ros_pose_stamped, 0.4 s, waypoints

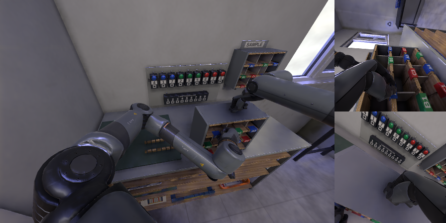R 686 34 280, -14 -7 -99, 76 63 -16, 0, tips 37 66 99, 25 45 63, 6 40 65, -13 37 59. L 565 53 204, 52 56 -65, -83 50 -24, 0, tips 19 -37 123, 24 -53 124, 6 -44 75, -13 -40 66. Base. Head 37 38. Camera 111 49 644, 64 47 -61, 60 -80 0
right_pose: {position: {x: 0.6864, y: 0.0344, z: 0.2797}, orientation: {x: -0.423, y: -0.902, z: 0.064, w: 0.048}}
right_gripper: {position: 0.0000}
right_thumb: {thumb_x: 0.0368, thumb_y: 0.0659, thumb_z: 0.0989}
right_index: {index_x: 0.0251, index_y: 0.0454, index_z: 0.0629}
right_middle: {middle_x: 0.0056, middle_y: 0.0402, middle_z: 0.0648}
right_ring: {ring_x: -0.0130, ring_y: 0.0375, ring_z: 0.0593}
left_pose: {position: {x: 0.5649, y: 0.0531, z: 0.2037}, orientation: {x: -0.489, y: 0.765, z: 0.105, w: 0.406}}
left_gripper: {position: 0.0000}
left_thumb: {thumb_x: 0.0190, thumb_y: -0.0367, thumb_z: 0.1232}
left_index: {index_x: 0.0240, index_y: -0.0530, index_z: 0.1240}
left_middle: {middle_x: 0.0056, middle_y: -0.0438, middle_z: 0.0747}
left_ring: {ring_x: -0.0131, ring_y: -0.0403, ring_z: 0.0664}
base: {forward: 0.0000, left: 0.0000, turn_left: 0.000}
head: {pan: 0.641, tilt: 0.663}

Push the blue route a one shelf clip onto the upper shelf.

right_pose: {position: {x: 0.6868, y: 0.0314, z: 0.2602}, orientation: {x: -0.422, y: -0.901, z: 0.090, w: 0.053}}
right_thumb: {thumb_x: 0.0357, thumb_y: 0.0469, thumb_z: 0.1149}
right_index: {index_x: 0.0251, index_y: 0.0454, index_z: 0.0638}
right_middle: {middle_x: 0.0056, middle_y: 0.0399, middle_z: 0.0649}
right_ring: {ring_x: -0.0134, ring_y: 0.0375, ring_z: 0.0598}
left_pose: {position: {x: 0.5700, y: 0.0563, z: 0.2002}, orientation: {x: -0.491, y: 0.762, z: 0.110, w: 0.408}}
left_thumb: {thumb_x: 0.0120, thumb_y: -0.0362, thumb_z: 0.1233}
left_index: {index_x: 0.0251, index_y: -0.0624, index_z: 0.1261}
left_middle: {middle_x: 0.0056, middle_y: -0.0438, middle_z: 0.0748}
left_ring: {ring_x: -0.0133, ring_y: -0.0403, ring_z: 0.0665}
base: {forward: 0.0001, left: 0.0000, turn_left: 0.001}
